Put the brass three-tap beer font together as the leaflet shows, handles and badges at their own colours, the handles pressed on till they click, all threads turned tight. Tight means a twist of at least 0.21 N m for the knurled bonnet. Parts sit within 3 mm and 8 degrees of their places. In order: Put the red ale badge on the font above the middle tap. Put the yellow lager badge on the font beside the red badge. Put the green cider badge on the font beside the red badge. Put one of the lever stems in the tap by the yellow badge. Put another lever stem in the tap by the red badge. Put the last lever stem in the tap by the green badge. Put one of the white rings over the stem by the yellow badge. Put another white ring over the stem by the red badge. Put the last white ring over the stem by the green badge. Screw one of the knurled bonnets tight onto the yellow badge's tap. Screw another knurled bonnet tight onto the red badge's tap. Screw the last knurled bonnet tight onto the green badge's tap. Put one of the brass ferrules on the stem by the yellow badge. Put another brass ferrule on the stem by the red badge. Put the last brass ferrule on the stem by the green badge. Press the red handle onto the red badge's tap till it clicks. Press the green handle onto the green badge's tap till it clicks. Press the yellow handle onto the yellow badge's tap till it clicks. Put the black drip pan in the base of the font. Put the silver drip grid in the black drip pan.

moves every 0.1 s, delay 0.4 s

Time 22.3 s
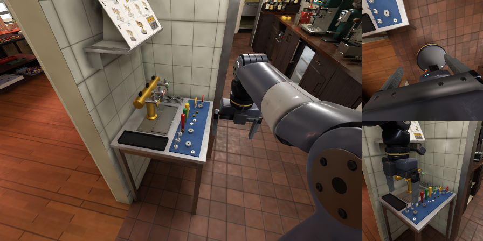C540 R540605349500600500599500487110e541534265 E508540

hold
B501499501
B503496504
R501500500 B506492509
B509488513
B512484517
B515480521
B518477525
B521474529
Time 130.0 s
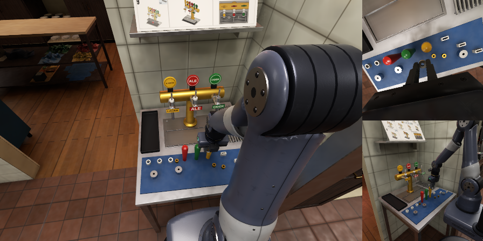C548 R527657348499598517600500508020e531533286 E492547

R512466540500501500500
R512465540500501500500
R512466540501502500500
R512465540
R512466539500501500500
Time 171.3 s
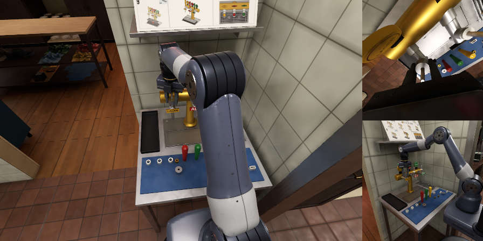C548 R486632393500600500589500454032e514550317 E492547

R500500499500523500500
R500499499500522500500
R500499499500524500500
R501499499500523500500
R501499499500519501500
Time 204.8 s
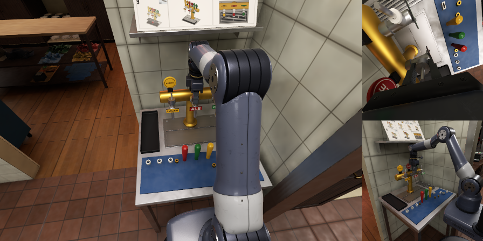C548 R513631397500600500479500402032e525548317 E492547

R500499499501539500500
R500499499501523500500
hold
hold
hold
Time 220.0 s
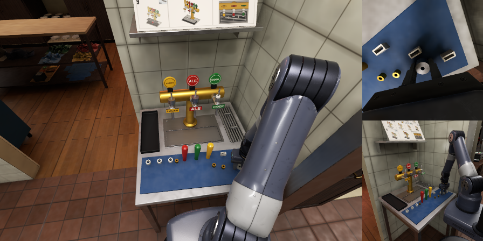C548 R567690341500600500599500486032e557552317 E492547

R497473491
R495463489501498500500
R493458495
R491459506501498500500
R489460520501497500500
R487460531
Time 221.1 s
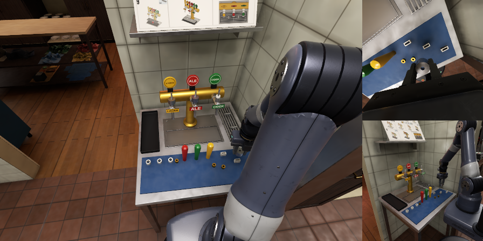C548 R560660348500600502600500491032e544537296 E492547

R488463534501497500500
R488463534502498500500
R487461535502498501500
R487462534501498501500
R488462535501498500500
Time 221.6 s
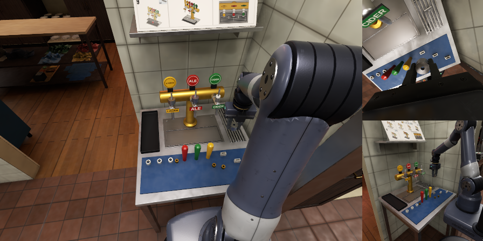C548 R553640367500600503600500496032e539536294 E492547

R488462534501498500500
R488463533501498500500
R488468533501498500500
R490474530501498500500
R494483522
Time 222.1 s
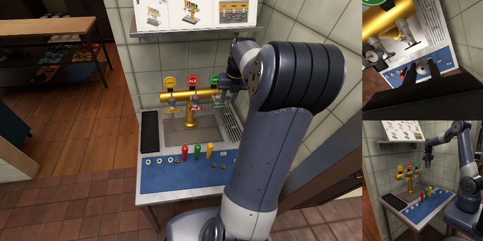C548 R546619385500600505600500500032e537538300 E492547

R497493513
R499498506501500500500
R500499502
hold
hold
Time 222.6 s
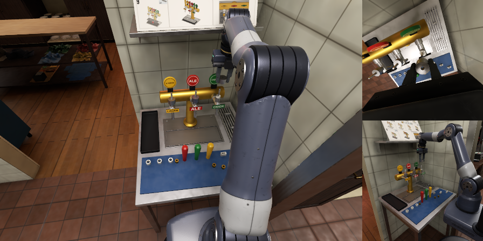C548 R540606401500600506600500503032e536545313 E492547

hold
hold
hold
R501499498
hold
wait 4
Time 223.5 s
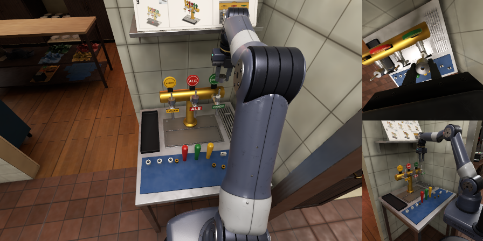C548 R540606401500600507600500503032e536545313 E492547

hold
R501503499
R501509499
R500516500
R500521500
R500523500
R500522499
R500517499
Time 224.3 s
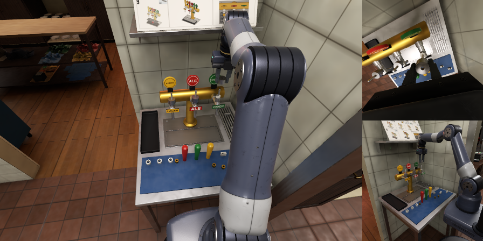C548 R540609402500600507600500503032e536545313 E492547

R500513499
R501513499499500500500
R501514499498500500500
R501513499496500500500
R500512498495500500500
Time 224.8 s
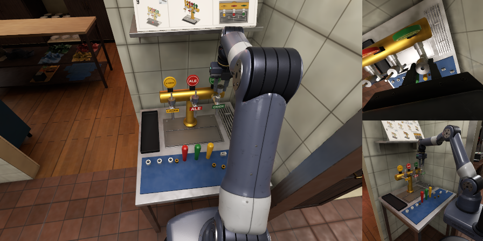C548 R540620402500600507600500503032e536546315 E492547

R500511498
R500508498499500500500
R501505498
R501503499
hold
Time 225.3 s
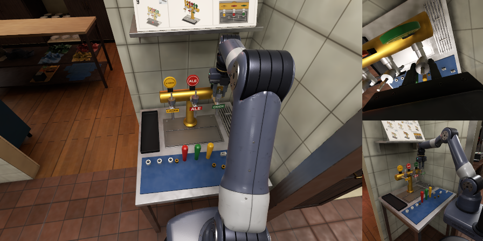C548 R540628401500600501600500503032e536549319 E492547

hold
R500501499500516500500
R500501499500532500500
R500501499500544500500
R500501499500551501500
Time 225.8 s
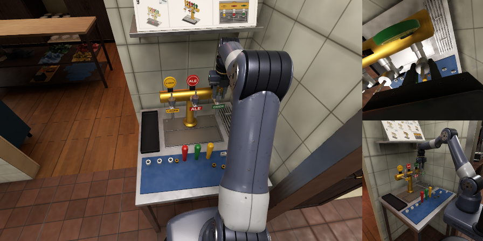C548 R540630401500600500600500503032e536549320 E492547

R500501499500554501500
R500501499500555500500
R500501499500555501500
R500501499500555501500
R500501499500555500500
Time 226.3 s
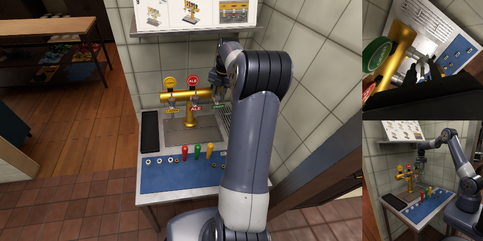C548 R540630401500600500579500439032e536549320 E492547

R500501500500554500500
R500501500500555500500
R500501500500555500500
R500501500500554500500
R500501500500554500500
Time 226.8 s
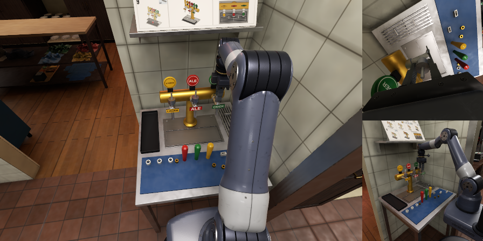C548 R540630401500600500481500402032e536550320 E492547

R500501500500547500500
R500501500500540500500
R500501500500523500500
hold
hold
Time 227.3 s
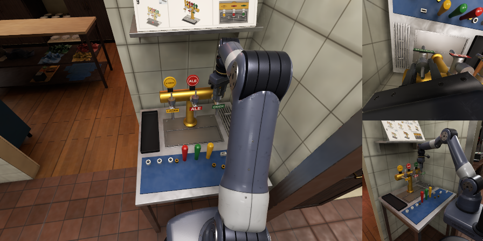C548 R540630401500600500412500453032e536550320 E492547

hold
R500499500
hold
hold
hold
R500499499
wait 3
R500499499500500500510
R500499499500500500509
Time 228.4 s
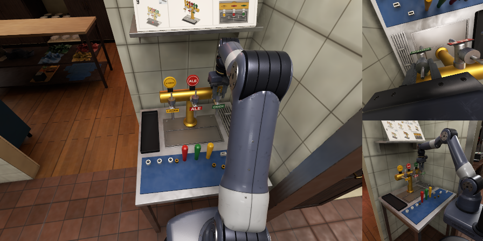C548 R540630401500600500402500479032e536550320 E492547

hold
hold
R501500499500497500500
R501501499500484500500
R501501499501468500500
R500500499501456500500
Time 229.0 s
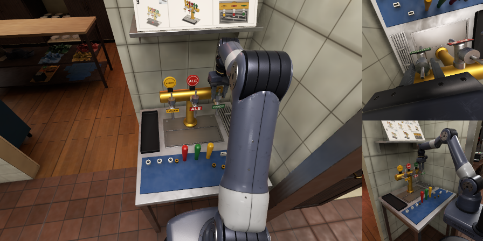C548 R540630401500600500402500479041e536550320 E492547

R500499499500449500500
R500499499500446500500
R500499499500446500500
R500499499500447500500
R500500500500446500500
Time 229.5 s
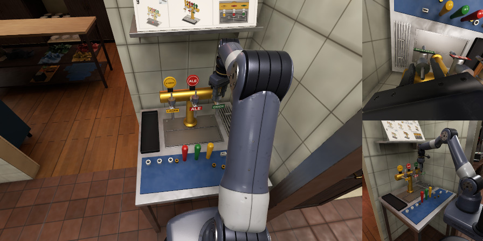C548 R540630401500600500432500427041e536549320 E492547

R501500499500447500500
R501499499500447500500
R501499499500446500500
R500499499500446500500
R500499499500446500500
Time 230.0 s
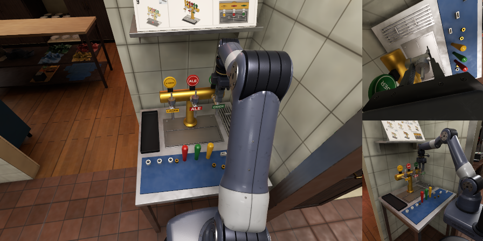C548 R540630401500600500515500401041e536549320 E492547

R500499499500445500500
R500500499500446500500
R500500499500448500500
R501499499500447500500
R501499499500445500500
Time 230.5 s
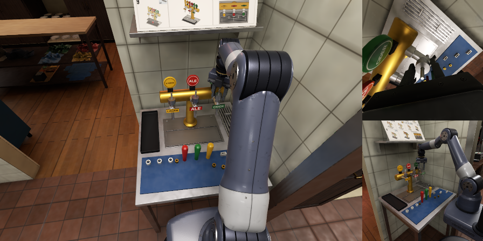C548 R540630401500600500592500460041e536549320 E492547

R500499499500447500500
R500499499500446500500
R500499499500446500500
R501499499500446500500
R500499499501446500500
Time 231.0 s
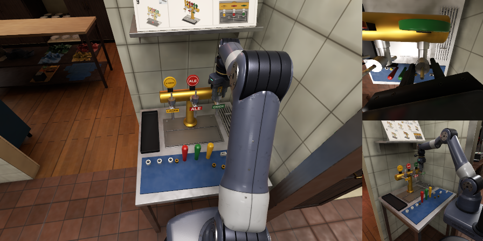C548 R540630401499600500584501554041e536550320 E492547

R500500499501446500500
R500499499500447500500
R501499499500447500500
R501499499500446500500
R500500499500449500500
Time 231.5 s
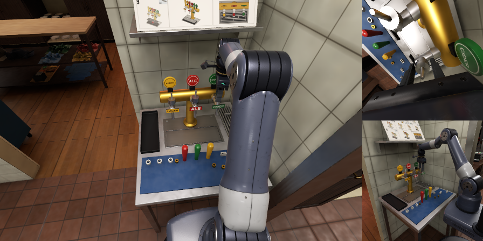C548 R540630401499600500499500600041e536550320 E492547

R500500499500455500500
R500499499501463500500
R501499499501479500500
hold
hold
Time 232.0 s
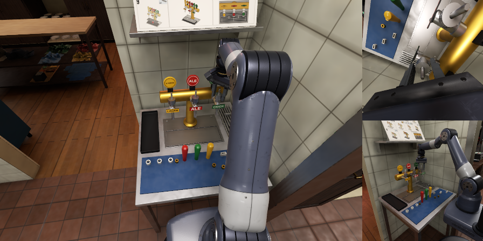C548 R540630401500600499417500555041e536550320 E492547

R500499499500500500488
hold
hold
hold
hold
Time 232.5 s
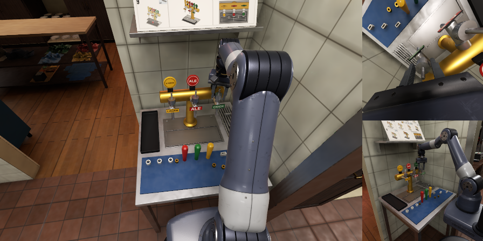C548 R540630401500600500405500532041e536549320 E492547

R500499499500501500496
hold
R500499499500500500500
hold
R500499499500503500500
R500499499500517500500
R500499499500532500500
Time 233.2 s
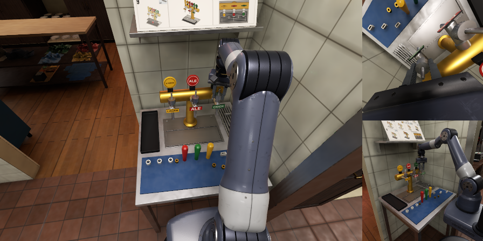C548 R540630401500600500405500532032e536550320 E492547

R500499499500544500500
R500499499500550500500
R500499499500553500500
R500499499500553500500
R500500499500554500500
R500500499500553500500
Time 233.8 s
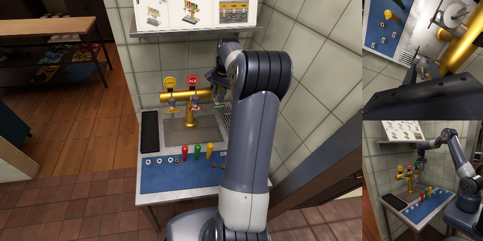C548 R540630401500600500426500568032e536550320 E492547

R500500499500553500500
R500500499500553500500
R500499499500554500500
R500499499500554500500
R500500499500553500500
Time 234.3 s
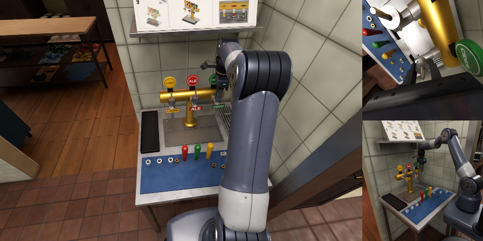C548 R540630401500600500517500599032e536550320 E492547

R500500499500555500500
R500500499500555500500
R500500499500553500500
R500500499500554500500
R500500499500553500500
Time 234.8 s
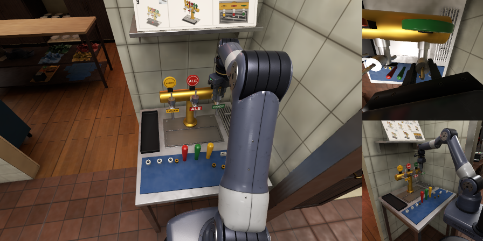C548 R540630401500600500592500540032e536550320 E492547

R500499499500554500500
R500499499500554500500
R500500499501554500500
R500500499500554500500
R500500499500553500500
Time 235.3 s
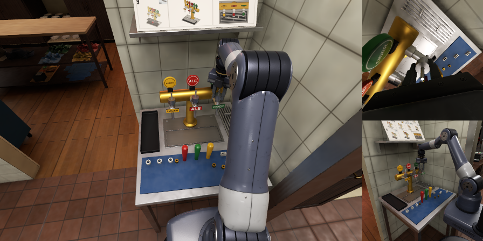C548 R540630401500600500583500444032e536550320 E492547

R500500499500554500500
R500499499500554500500
R500499499500553500500
R500499499500553500500
R500499499500552500500
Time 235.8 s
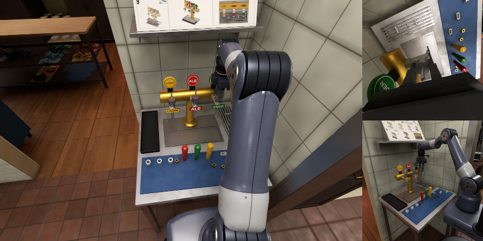C548 R540631401500600500498500400032e536550320 E492547

R500499499500546500500
R500499499500537500500
R500499499500521500500
hold
hold
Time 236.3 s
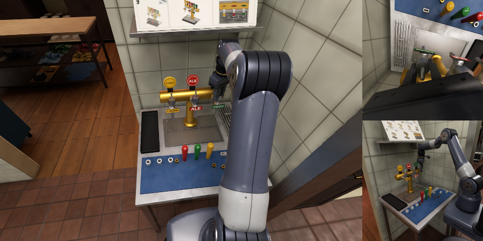C548 R540631401500600500411500455032e536550320 E492547

R500499499500500500510
R500499499500500500509
hold
hold
hold
hold
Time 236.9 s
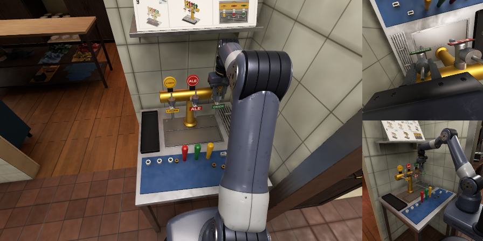C548 R540631401500600500402500480032e536550320 E492547

R501500499
R501500499500490500500
R501499499500475500500
R500499499500461500500
R500499499500452500500
R500499499500447500500
